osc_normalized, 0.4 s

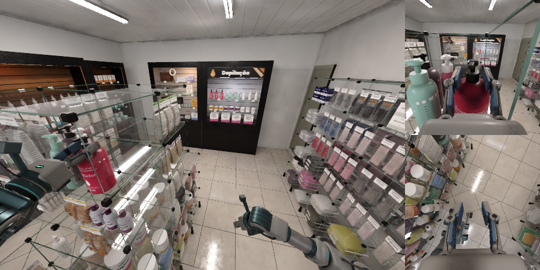R 493 -186 1216, 46 11 -88, 23 -97 1, 40. L 436 355 1689, 97 -15 18, -15 -99 -1, 45. Base. Head 0 25. Camera 77 2 1892, 91 0 -43, 0 -100 0

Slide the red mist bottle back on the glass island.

[0.000, 0.000, 0.000, 0.000, 0.000, 0.000, 0.17, 0.025, -0.001, 0.001, 0.000, 0.000, 0.000, 0.06, 0.000, 0.000, 0.000, 0.000, 0.000]
